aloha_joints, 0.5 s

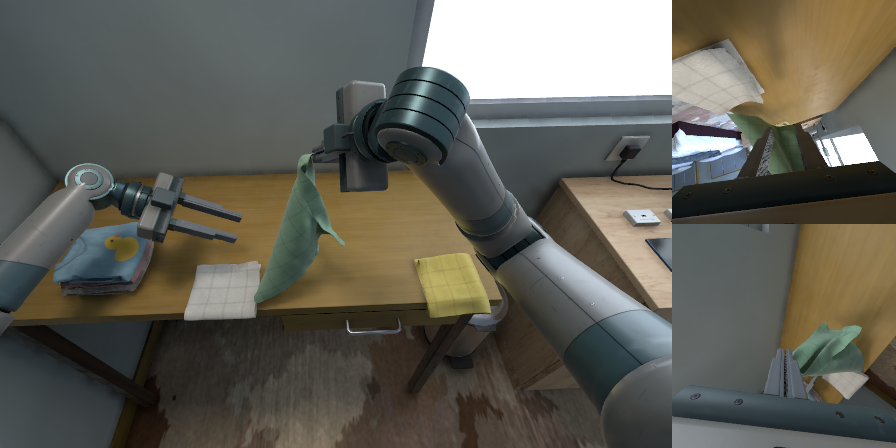R joints 55 12 -41 135 35 -114 -29, 577 -1 1154, 67 37 -65, -69 -1 -72, 2. L joints 36 45 -34 90 111 -75 99, 599 194 954, 0 -88 -48, 98 -10 18, 40. Torso joints 766. Base. Head -3 49. Camera 134 -2 1488, 66 -3 -75, -5 -100 0
[0.635, 0.785, -0.597, 1.573, 1.936, -1.302, 1.724, 0.31, 0.966, 0.210, -0.708, 2.359, 0.602, -1.994, -0.506, 0.02, 0.766, 0.000, 0.000, 0.000, -0.050, 0.851]

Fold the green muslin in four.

[0.690, 0.776, -0.622, 1.571, 1.872, -1.355, 1.609, 0.31, 1.010, 0.289, -0.768, 2.307, 0.674, -1.909, -0.501, 0.04, 0.766, 0.000, 0.000, 0.000, -0.051, 0.851]
